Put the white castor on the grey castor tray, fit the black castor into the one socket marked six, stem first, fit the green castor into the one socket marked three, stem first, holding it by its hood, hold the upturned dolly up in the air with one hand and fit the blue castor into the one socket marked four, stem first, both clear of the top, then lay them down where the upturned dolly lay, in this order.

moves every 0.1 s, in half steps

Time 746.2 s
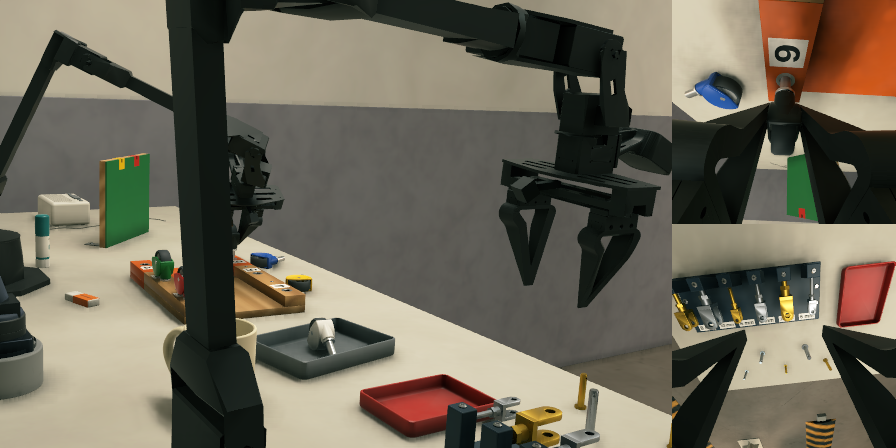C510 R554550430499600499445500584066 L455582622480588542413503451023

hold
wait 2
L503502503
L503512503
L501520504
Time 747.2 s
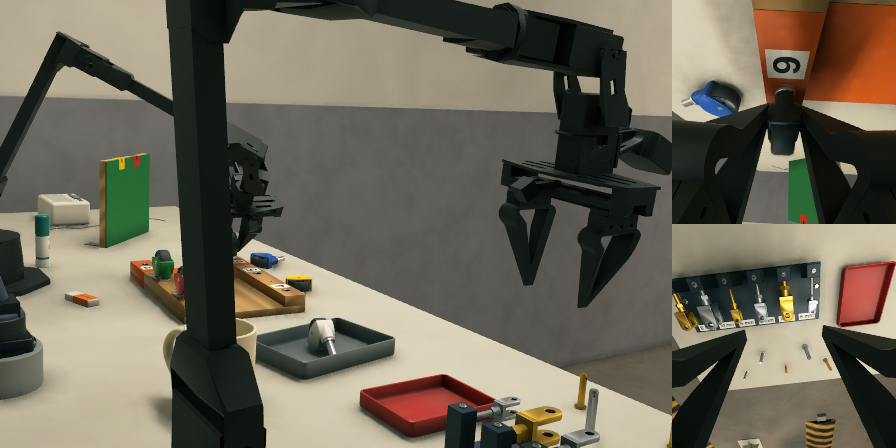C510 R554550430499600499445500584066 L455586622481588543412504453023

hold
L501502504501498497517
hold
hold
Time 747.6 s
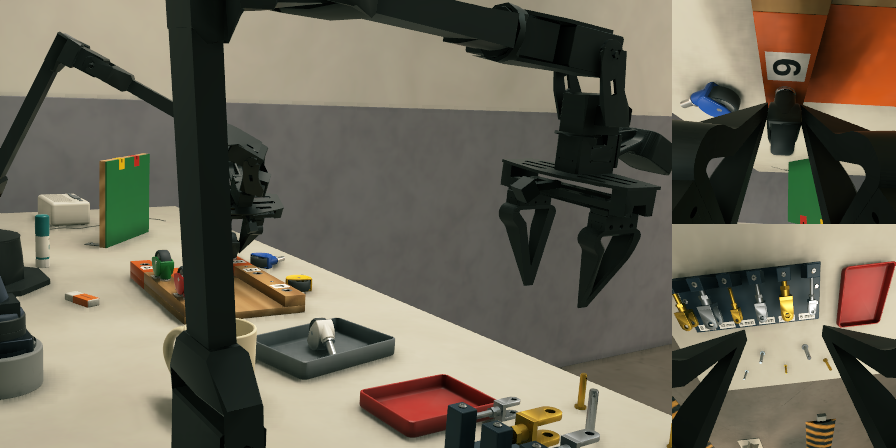C510 R554550430499600499445500584066 L455586622481588543412504452032

hold
L503490503
L513456490500498496500
L525420477501498491500
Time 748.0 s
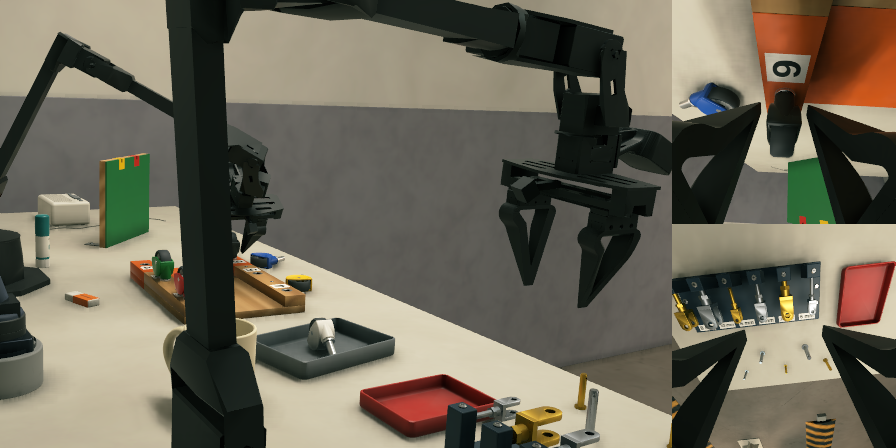C510 R554550430499600499445500584066 L455587622481588543412504452040

L531398459
L524392443500502489503
L499412423496502491500
L472438404494500491500
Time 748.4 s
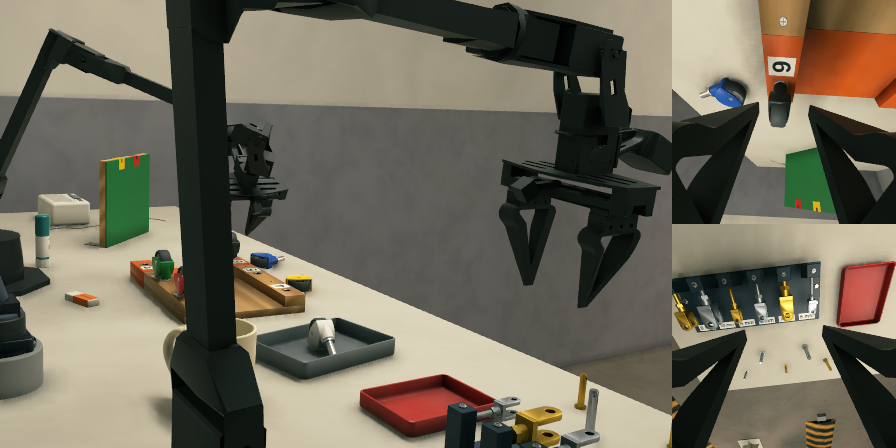C510 R554550430499600499445500584066 L457577616480588542413504451043

L452454377492498490500
L439460354490498491503
L434458343488500492500
L432456346488500492500
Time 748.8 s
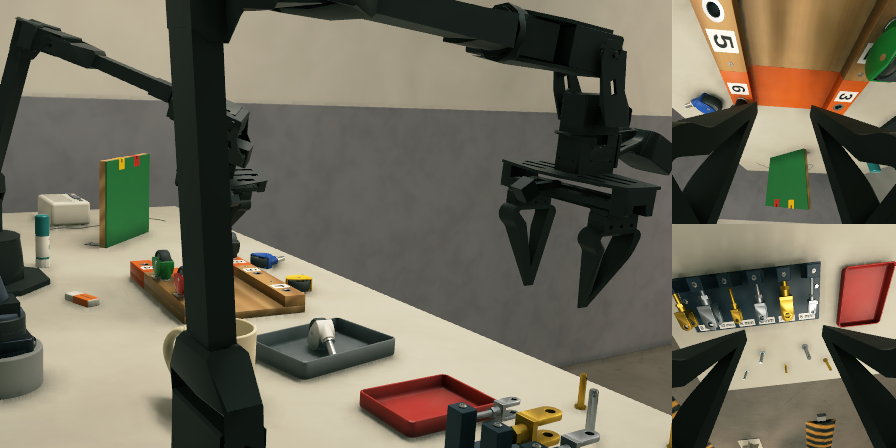C510 R554550430499600499445500584066 L448571593482591537414504450046

L436460364489500494500
L445466386491500493500
L460480417493500492500
L472496447493500492503
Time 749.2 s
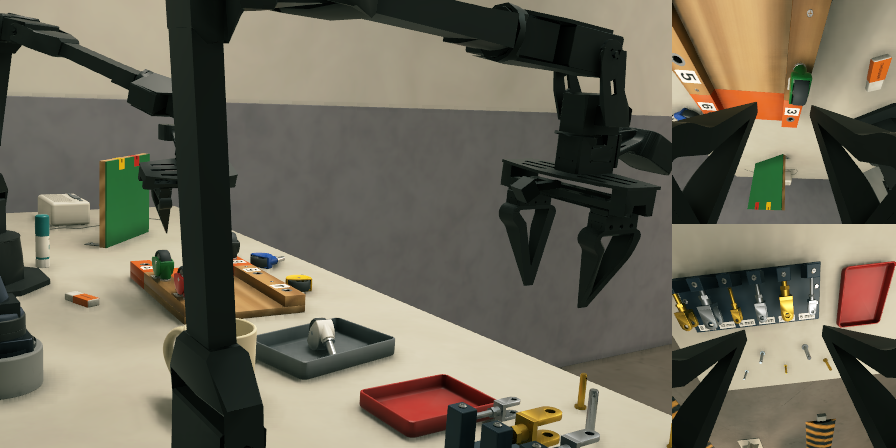C510 R554550430499600499445500584066 L439568573483593533414502449046

L481518480496500495500
L488532503499500496500
L493526509
L499514507501498497500
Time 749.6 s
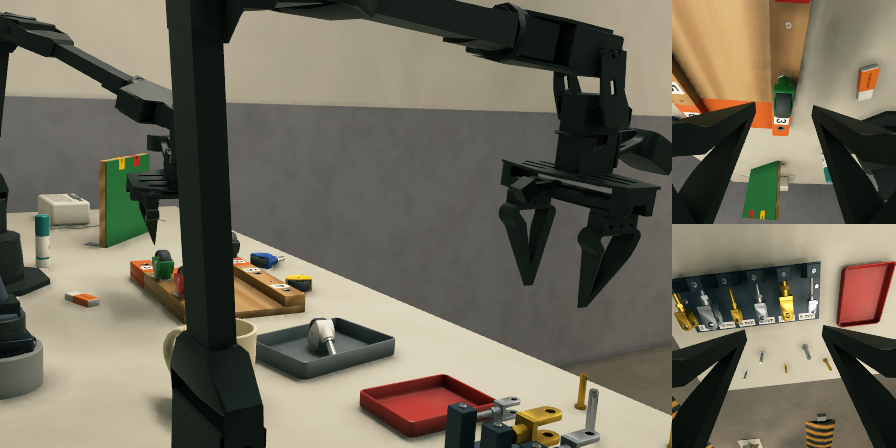C510 R554550430499600499445500584066 L436573571484594531414502450049

L502502506
hold
L502500506
L498518512500498500500
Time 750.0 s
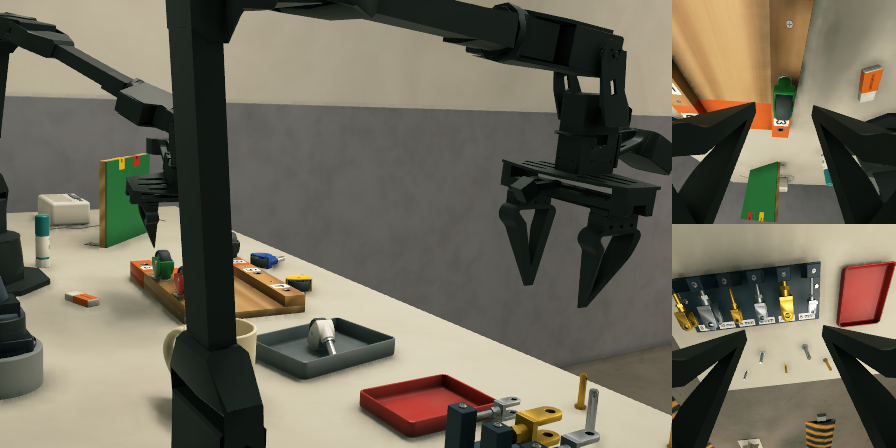C510 R554550430499600499445500584066 L436574571484594532414502449049

L493540520500496500500
L490554523500494500500
L489556526
L489550522
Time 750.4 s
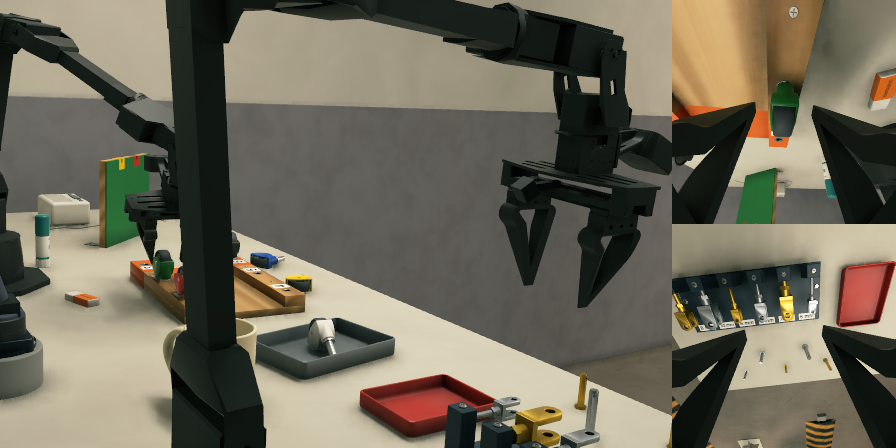C510 R554550430499600499445500584066 L434582574482593531415502447049

L490542517
L494526511
hold
hold
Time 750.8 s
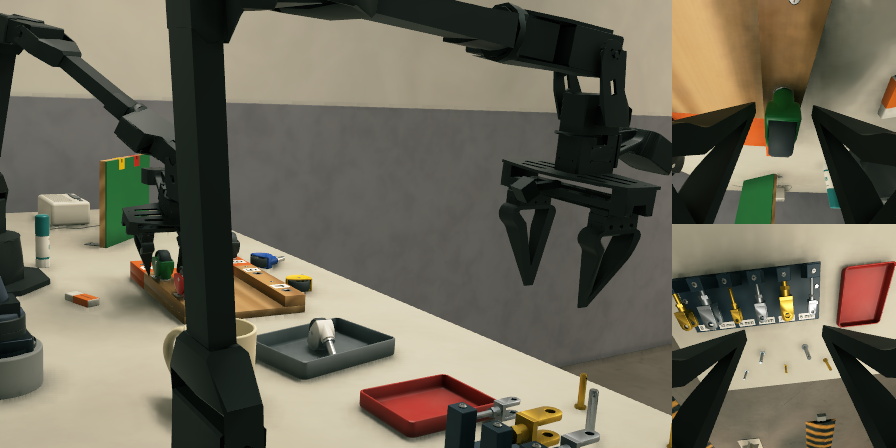C510 R554550430499600499445500584066 L433587576482593531415502447049

L501500504501500497460
L501500504501500497460
L501498504499500498460
L503498503499500498464
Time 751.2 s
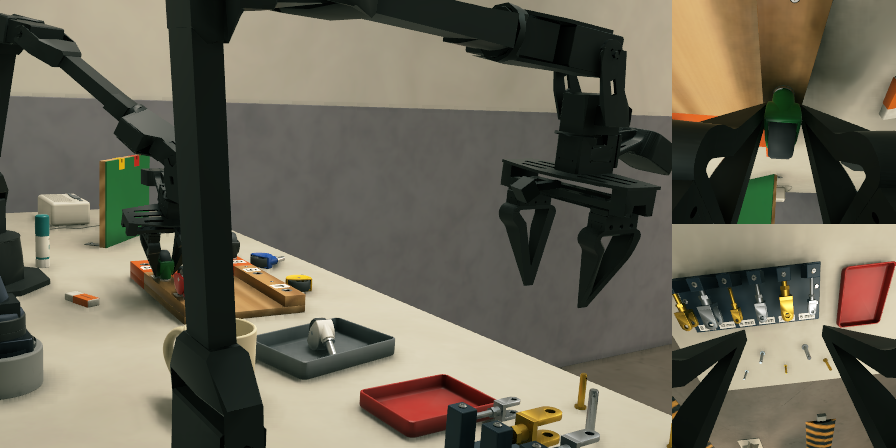C510 R554550430499600499445500584066 L433587576483593531415502447024

hold
L503496501
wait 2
L508480499499500496509
L512462497498500494500
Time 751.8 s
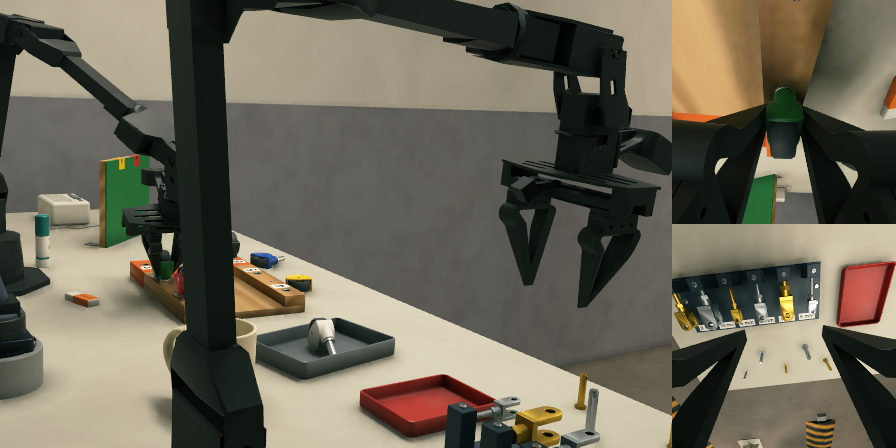C510 R554550430499600499445500584066 L433587576483593531415502447023

L513442495497500493509
L511424496497500493509
L509414496499500492509
L505414502499500492509
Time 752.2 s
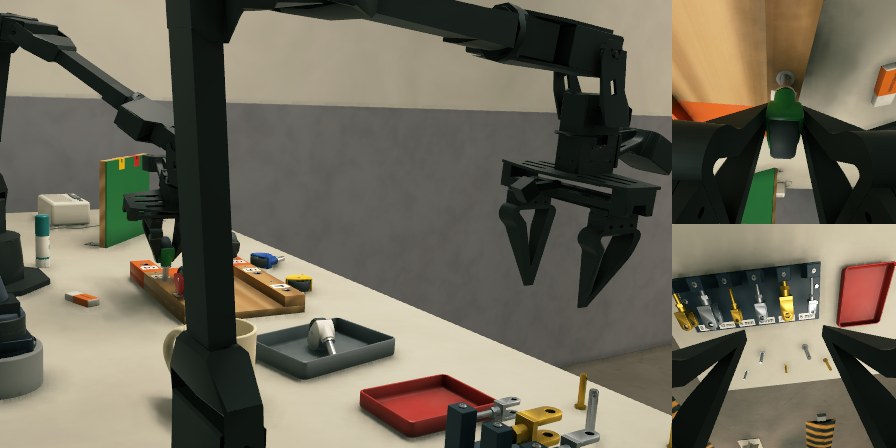C510 R554550430499600499445500584066 L433580576482593531415502447024

L496428517500500494500
L483444537500502496500
L467460567
L450474596501502493500
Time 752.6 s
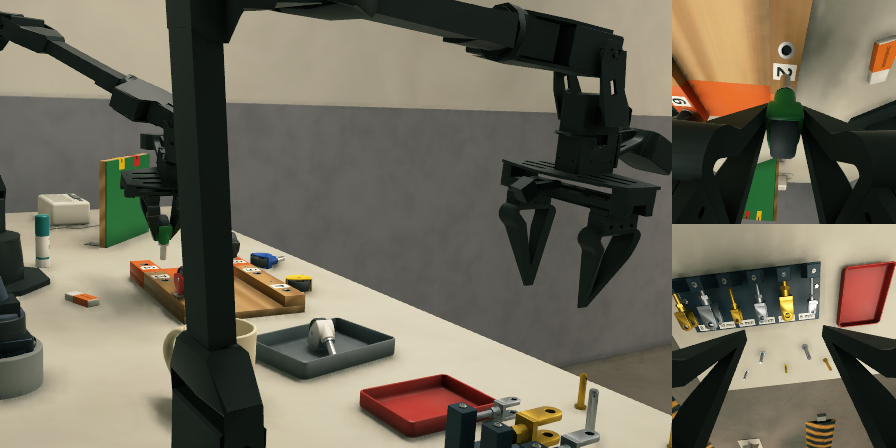C510 R554550430499600499445500584066 L430572580483593531414502448024

L442482608
L444488607503502492500
L452494589
L463500569
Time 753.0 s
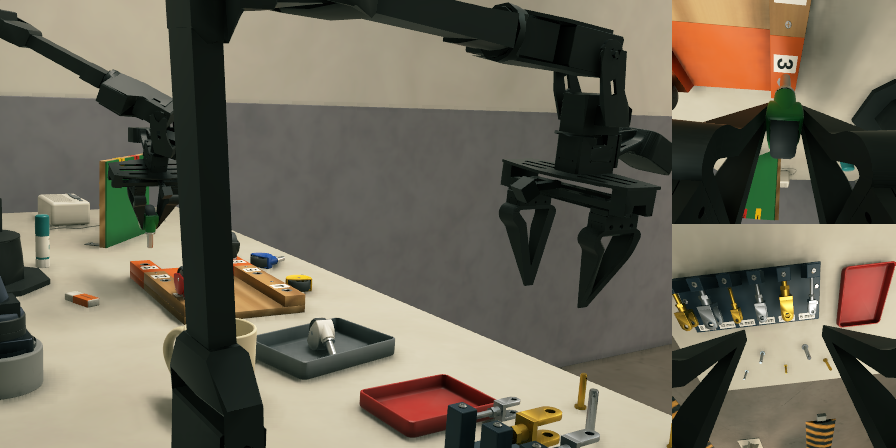C510 R554550430499600499445500584066 L421572597484593532414503449024

L477514546
L489524526501500497500
L496520512
hold
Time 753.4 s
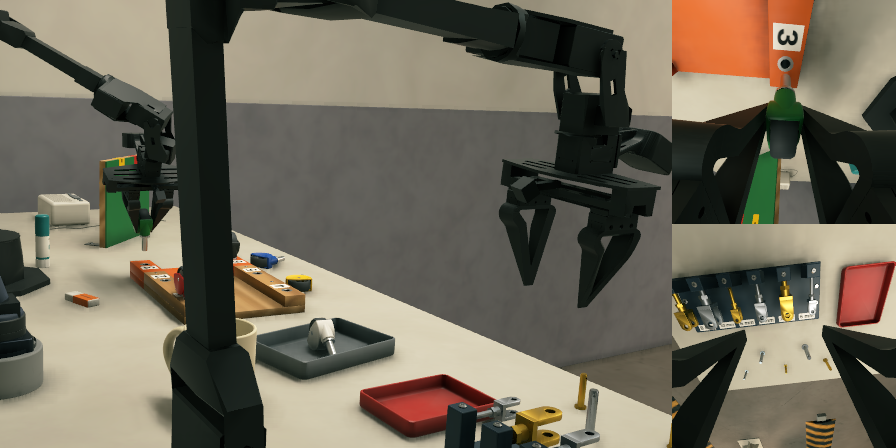C510 R554550430499600499445500584066 L418575602485593532414503449024

hold
hold
L501510504502500499490
L504522505
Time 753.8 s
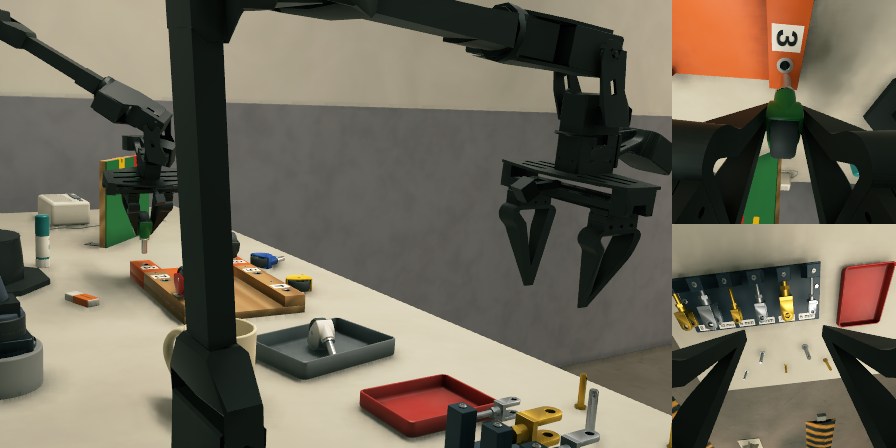C510 R554550430499600499445500584066 L418576603485593532414503449024

L504530505
L503530503
L500522504
L498514505500498500500
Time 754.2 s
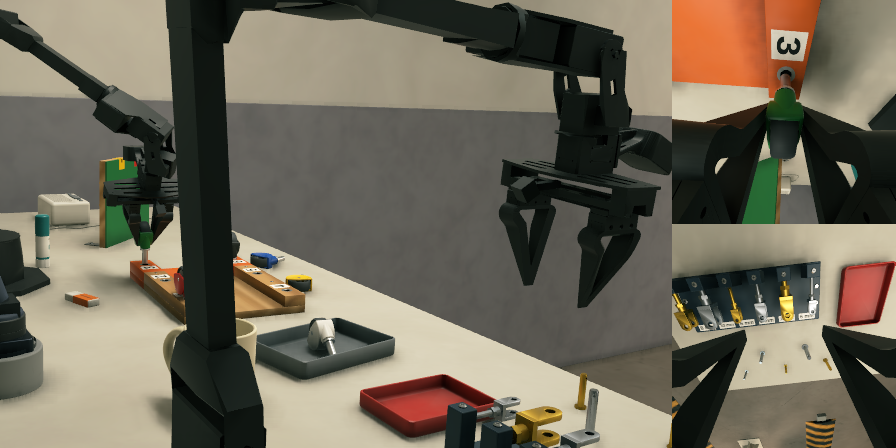C510 R554550430499600499445500584066 L418581603485593533414503450023

L500508506
L502510506500498500500
L505512502500500500500
L506514500
L504514499
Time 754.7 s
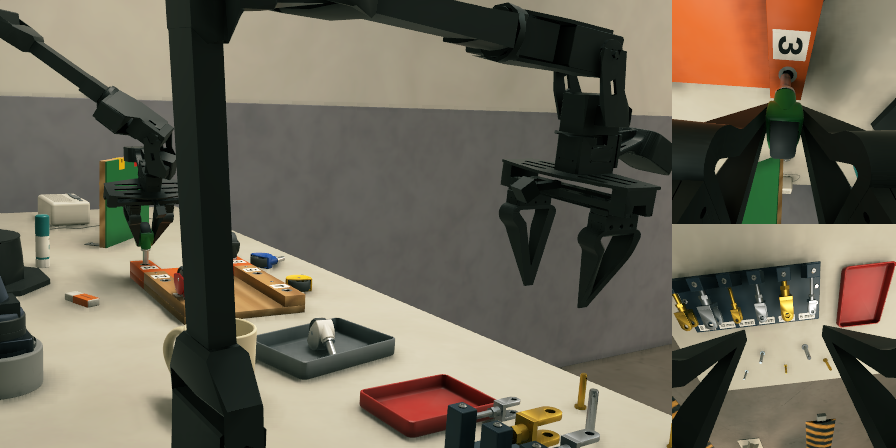C510 R554550430499600499445500584066 L419581603485593533413504450023

L501514497
L501514497
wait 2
L507488497499498496500
L511466496498498494500
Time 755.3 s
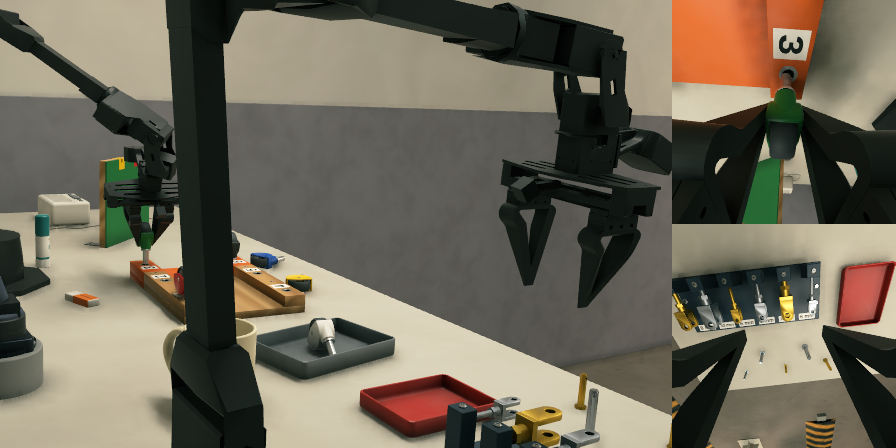C510 R554550430499600499445500584066 L419581603485593534413504450023

L511454496
L512450497
L506476498500502496500
L501506497501502497500
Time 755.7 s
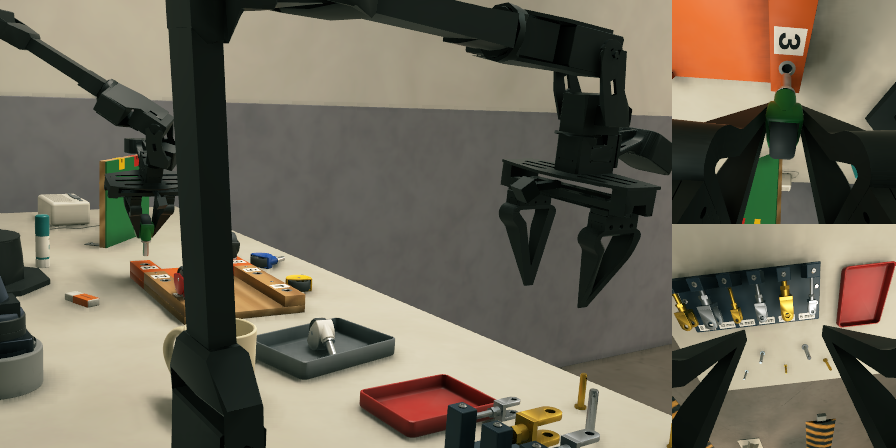C510 R554550430499600499445500584066 L419577603484593532414503450023

L499522496502502499500
L497530499
L496524501
L497516503
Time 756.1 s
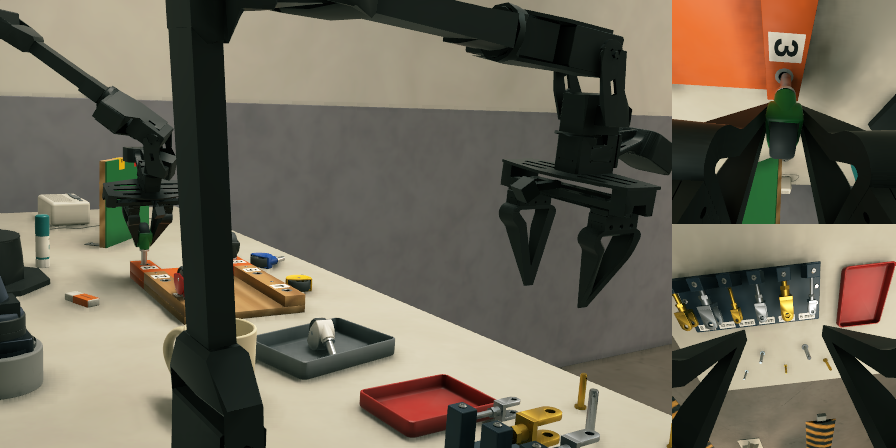C510 R554550430499600499445500584066 L418581602485593533413503450023

L502508506499500498500
L504508505
L505508502500500500500
L506506500500502500500
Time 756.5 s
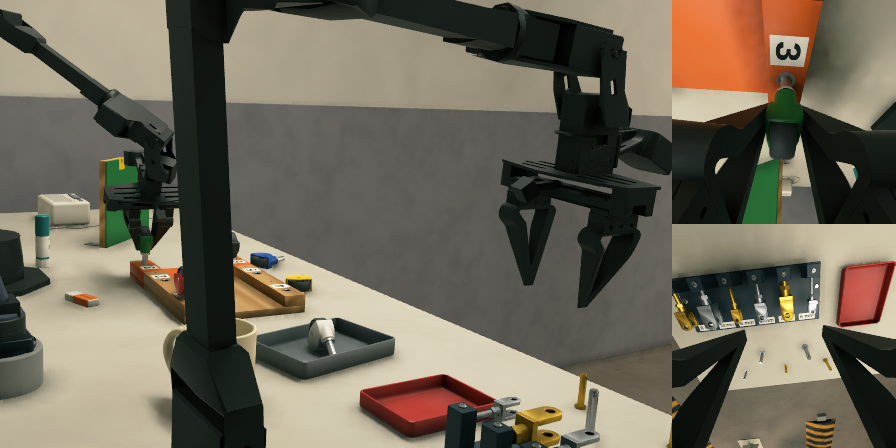C510 R554550430499600499445500584066 L419583602484593532413503450023

L504502499
L502500499
hold
L500498500
hold
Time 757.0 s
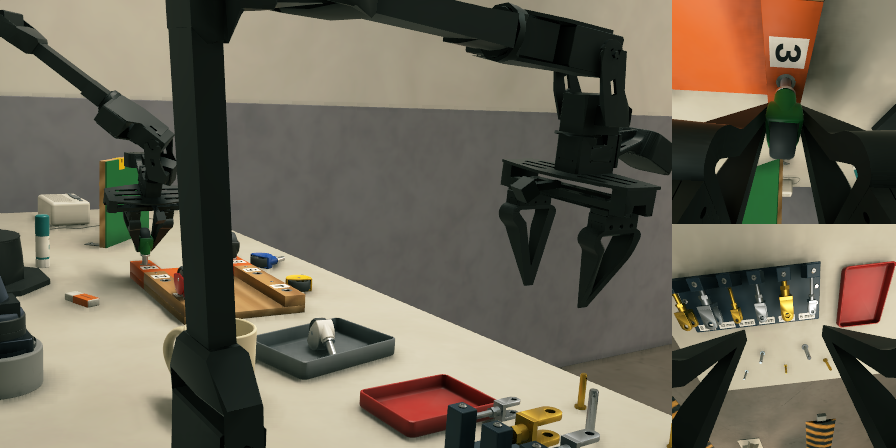C510 R554550430499600499445500584066 L419583602484593532413503450023

hold
L503506501
L503516501
L503522503
L503524503501498497500
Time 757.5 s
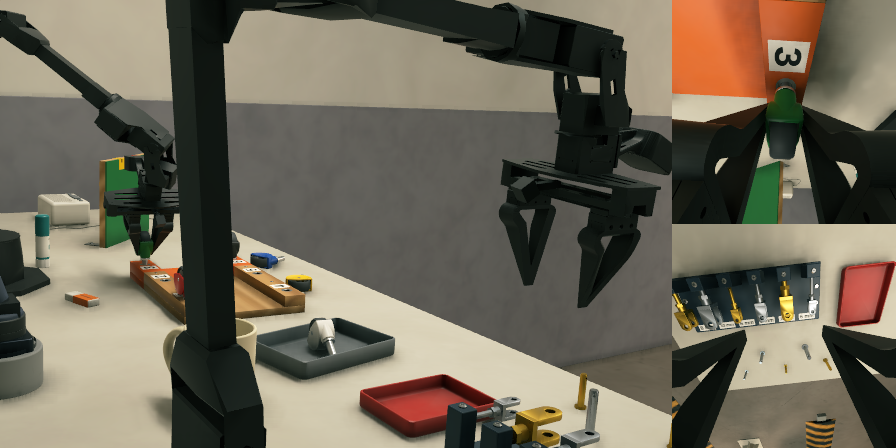C510 R554550430499600499445500584066 L419585602484593532413503451023

hold
hold
L503502503
hold
L504494500
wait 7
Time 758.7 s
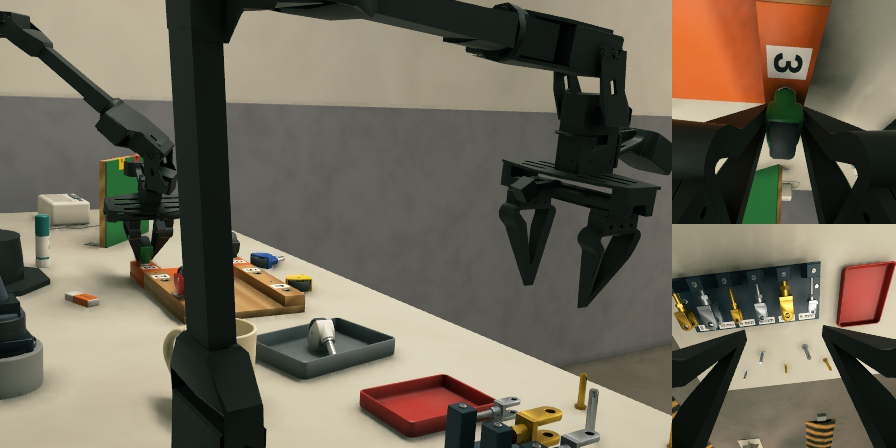C510 R554550430499600499445500584066 L419587602485593532413503450023

L504494500501500497517
hold
hold
hold
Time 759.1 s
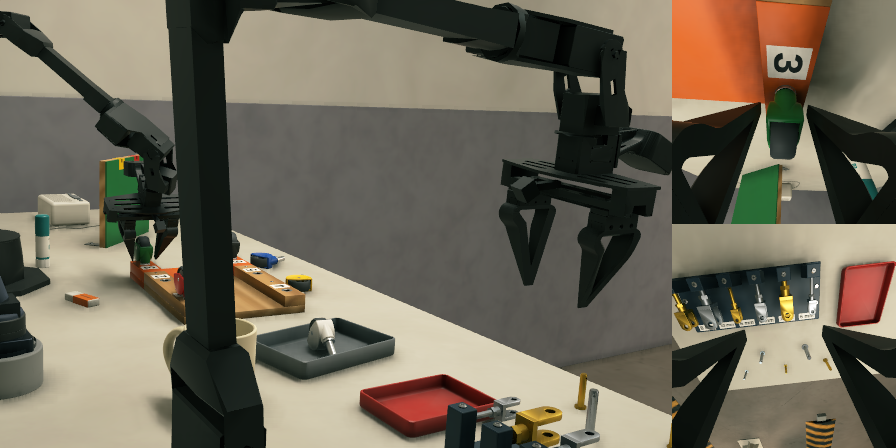C510 R554550430499600499445500584066 L419587602485593532414503450040

hold
L510476494
L521448483500502494500
L531424475
L537414474496506491500
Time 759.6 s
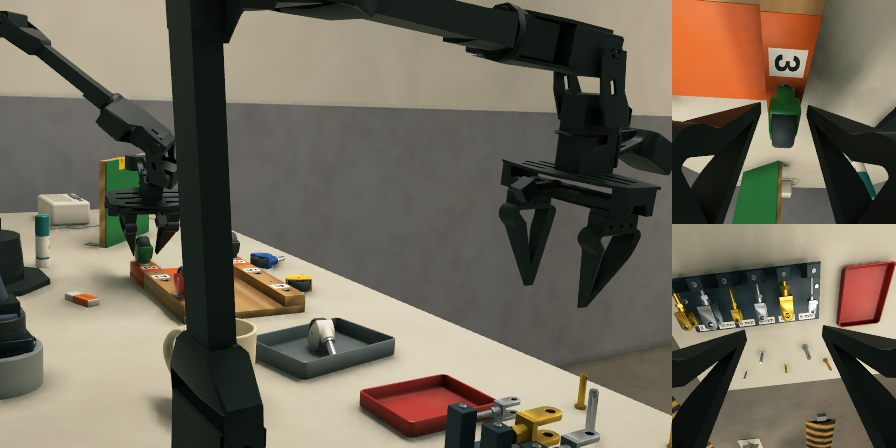C510 R554550430499600499445500584066 L420583601484593532413503450040

L541428490494510496500
L550450512487518501500
L564466537483526505500
L577480557477534507500
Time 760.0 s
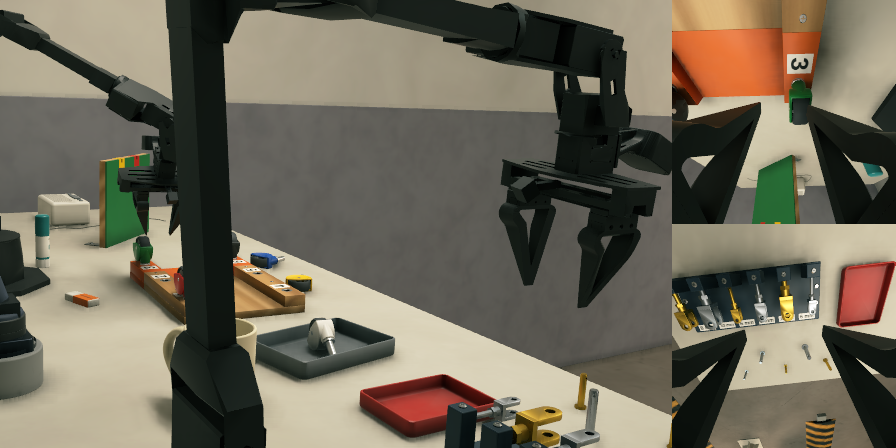C510 R554550430499600499445500584066 L427575601486595528409499460040

L580486565474536506500
L573488559475532503500
L560488547481526501500
L548488534487518499500
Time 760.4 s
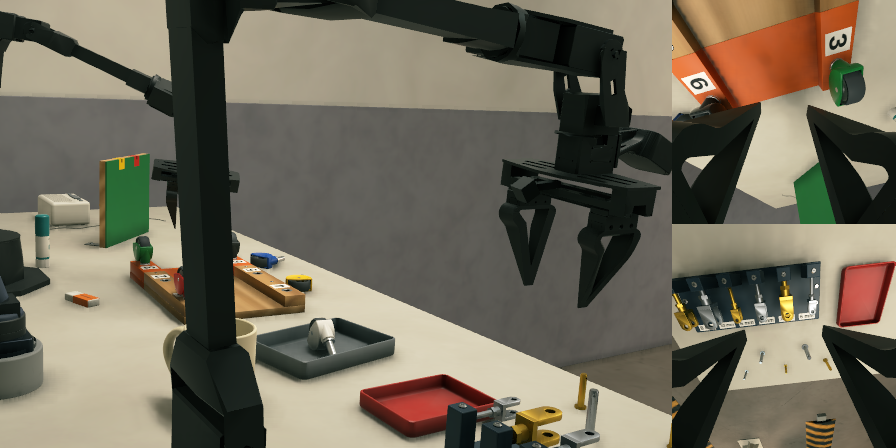C510 R554550430499600499445500584066 L438574610486597518403490480040

L541488527490514497500
L538488526490514497500
L545490538487520499500
L558490554480530499500
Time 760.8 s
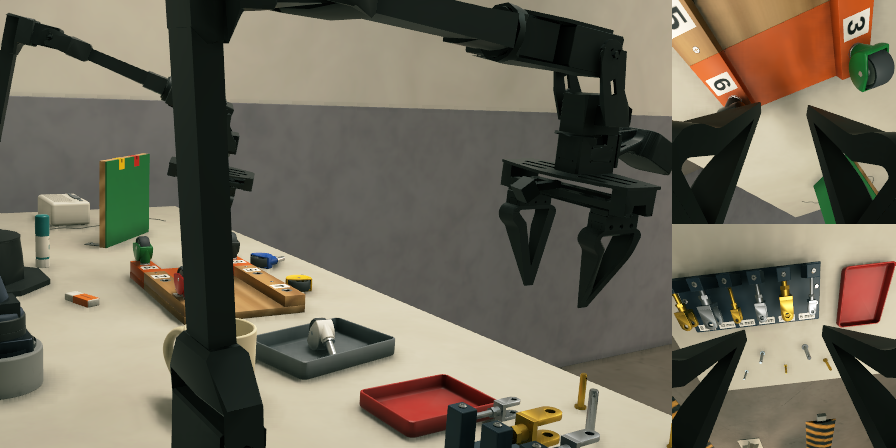C510 R554550430499600499445500584066 L444574614487598513401488491040

L567490566478534498500
L566490566477534496500
L557490555481528497500
L544488540485522495500
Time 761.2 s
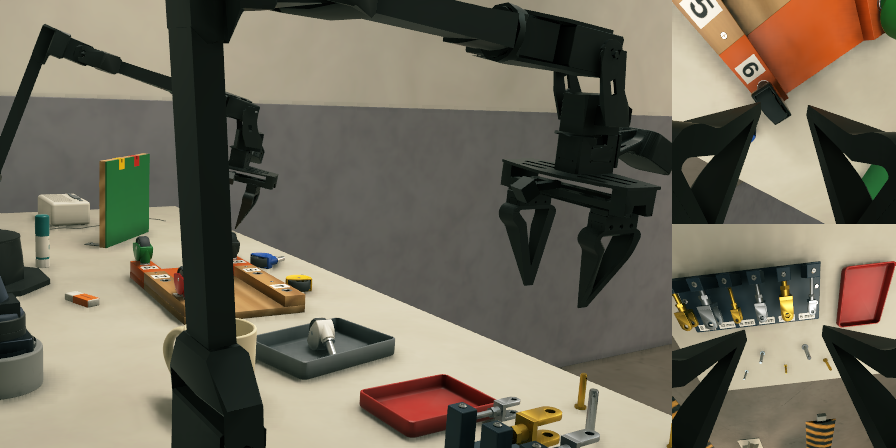C510 R554550430499600499445500584066 L453574624488599503402487513040

L535488529488518496500
L530488527490516496507
L534488536488520496500
L544488549484528493510
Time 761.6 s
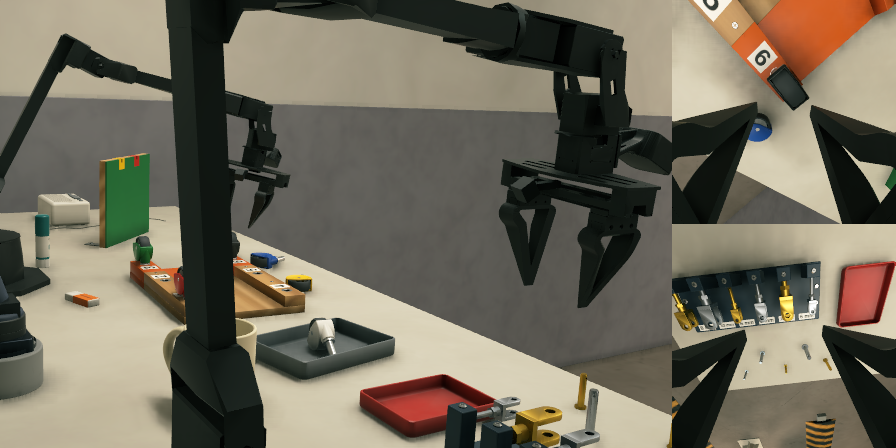C510 R554550430499600499445500584066 L458574628488599497404489526047

L549488558480532493500
L551490561480532493500
L543490552484528493500
L533490539489522494505
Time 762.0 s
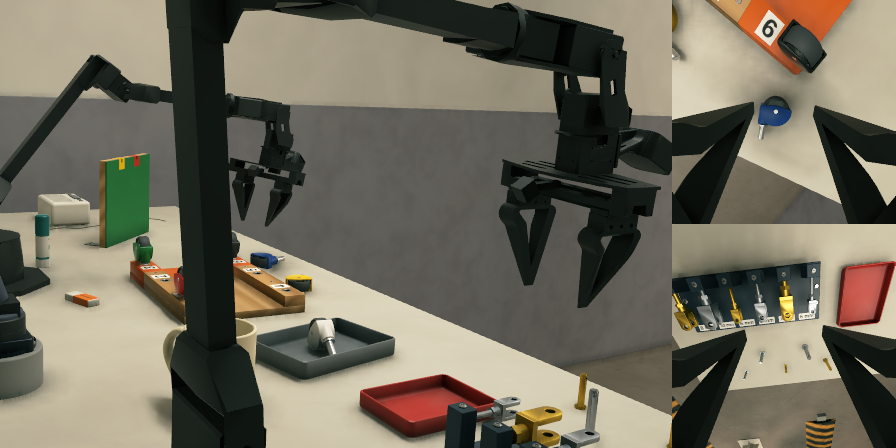C510 R554550430499600499445500584066 L465575636488599488410495544052

L526488528491518493500
L525490524491516493508
L522496528491518493500
L520506529491518493500
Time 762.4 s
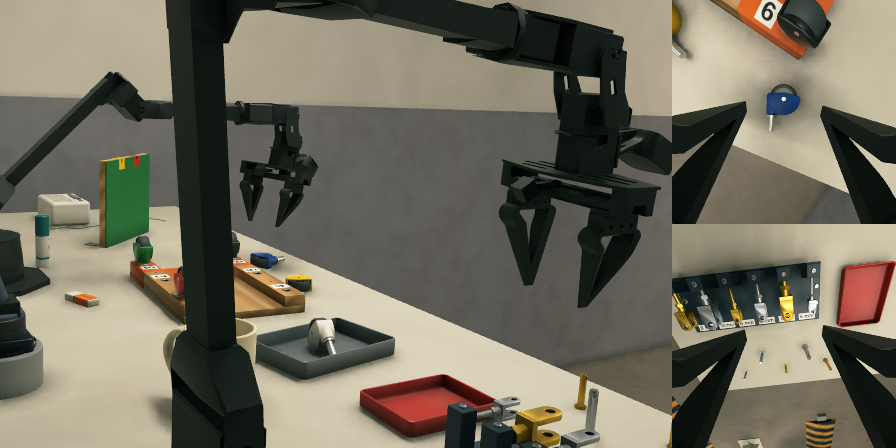C510 R554550430499600499445500584066 L468575640488598484415499553065

L515510522495514493500
L508510510499508492500
L506502500
L505496496
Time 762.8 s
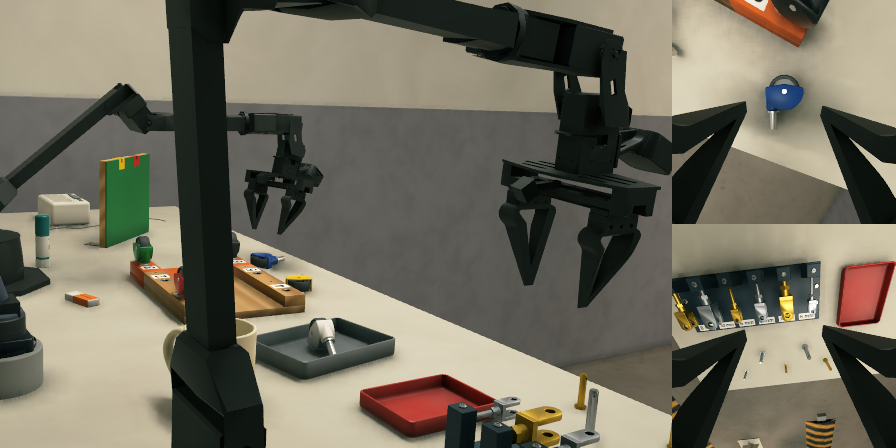C510 R554550430499600499445500584066 L470580642488597481419502559065

hold
hold
L506470500503500492500
L504488499503494492500
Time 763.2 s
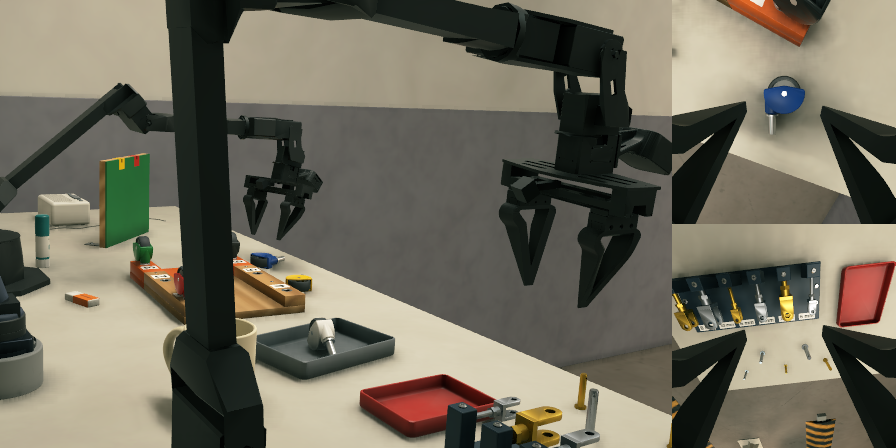C510 R554550430499600499445500584066 L470583642488597480419502559065

L501508497504488490500
L500520494504488490500
L499524492504490490500
L499522492503494492500
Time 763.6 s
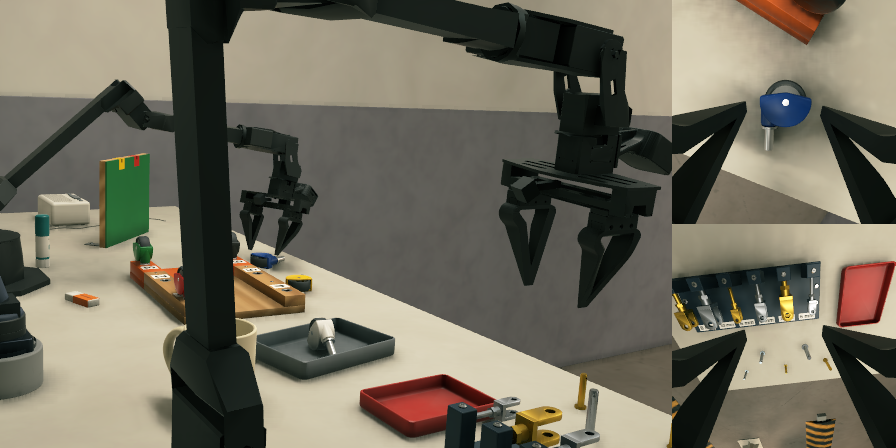C510 R554550430499600499445500584066 L469591640489597479416503555065

L501516491504498494460
L504500494504500494460
L507486497504500494460
L510478498504500494460
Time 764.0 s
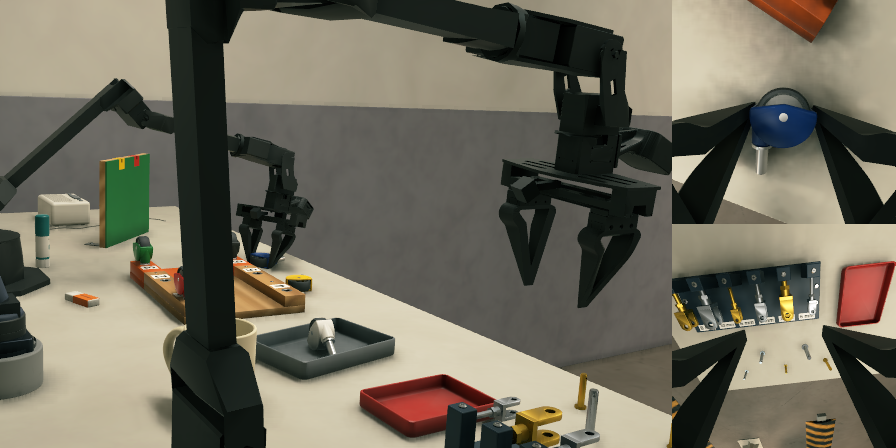C510 R554550430499600499445500584066 L467597640490597479416502553047

L510478498502500495460
L510478498502502495490
L510478498502502495490
L510478498502502495490
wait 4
R475490519505488496500 L513440501503502492500
R449492538511474496500 L518406501505502491500
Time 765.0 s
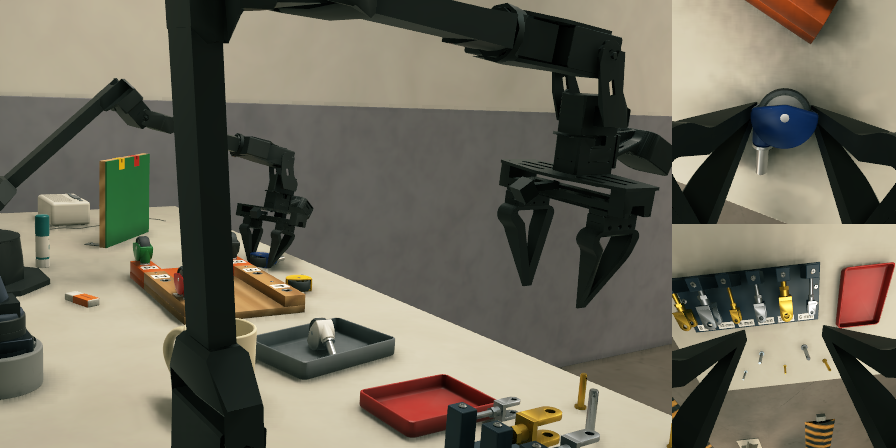C510 R553550431499600499444500583066 L467596639489597479416502554046

R416494564517458493500 L519386499504500490500
R397494581522448491500 L519384493506498489500
R381498591527444491500 L521406472506494489500
R373500597529440491500 L529430443509488490500
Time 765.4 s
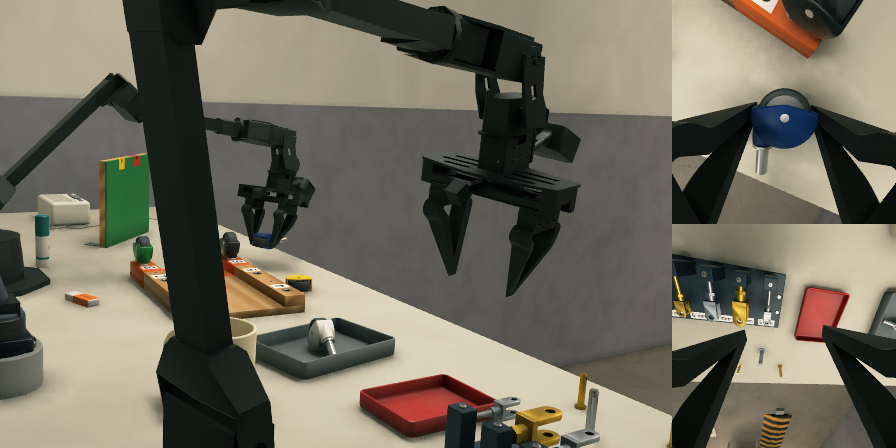C510 R537551444500600510422494563066 L468586638490597479414502551046

R367502599529438491500 L538448403509482490500
R367504599529436491500 L547458367509476490500
R366508601527436493500 L550458340508472488500
R367512603526436494500 L543456328508470488500
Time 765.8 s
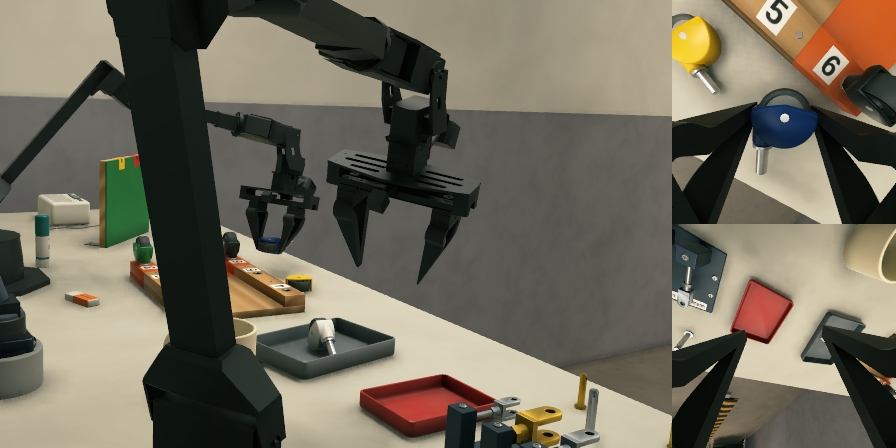C510 R519554458499598521406491534066 L473585621493598482408501539046

R367506608527438493500 L532458323507468486500
R366502612527438493500 L524462324506468487500
R368500611527438493500 L513466324503466486500
R373494607527440493500 L505466325501466487500
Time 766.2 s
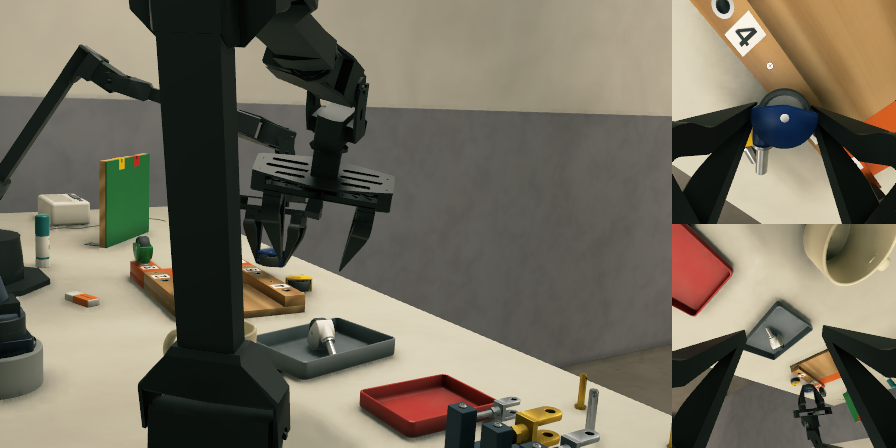C510 R495556477491594534400493493066 L476584588499599484402502517046

R386492598528446495500 L493466333499468487500
R398492584525454497500 L484466343497468488500
R415492573523462497500 L477466363495472487500
R428490562518470497500 L476466387495476487500
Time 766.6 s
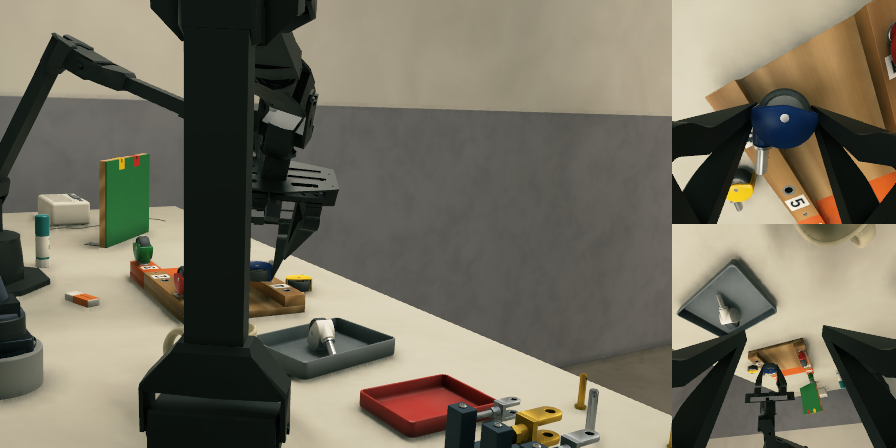C510 R479558489484590540406498467066 L473584563504599484400503499046

R451488545514480498500 L479466416496482489500
R473486528 L486468439496486491500
L489468452494488491500
L491468456494490491500
